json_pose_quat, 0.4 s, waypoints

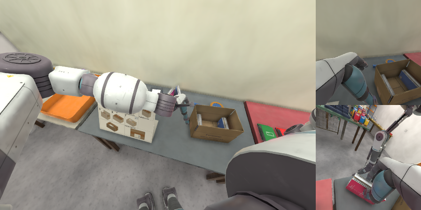R 87 -589 86, 0 0 -100, -27 96 0, 24, tips 22 36 152, 29 81 154, 5 81 154. L 427 -274 252, -19 -46 -87, -93 37 1, 119, tips 21 14 152, 30 -130 154, 6 -130 155. Base. Head -14 52. Camera 117 -19 771, 60 -15 -78, -25 -97 0
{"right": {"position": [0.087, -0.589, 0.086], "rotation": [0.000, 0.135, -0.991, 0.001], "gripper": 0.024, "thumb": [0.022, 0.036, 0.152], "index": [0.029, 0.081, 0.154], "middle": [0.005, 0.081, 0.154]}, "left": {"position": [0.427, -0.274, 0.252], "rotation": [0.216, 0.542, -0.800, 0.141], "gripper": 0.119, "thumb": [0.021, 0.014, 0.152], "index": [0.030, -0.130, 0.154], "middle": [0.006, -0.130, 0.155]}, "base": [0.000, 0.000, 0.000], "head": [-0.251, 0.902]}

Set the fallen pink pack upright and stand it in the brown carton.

{"right": {"position": [0.095, -0.586, 0.241], "rotation": [0.018, 0.126, -0.991, 0.028], "gripper": 0.009, "thumb": [0.024, 0.055, 0.147], "index": [0.029, 0.067, 0.150], "middle": [0.006, 0.074, 0.152]}, "left": {"thumb": [0.021, 0.014, 0.151], "middle": [0.006, -0.131, 0.155]}, "head": [-0.253, 0.902]}
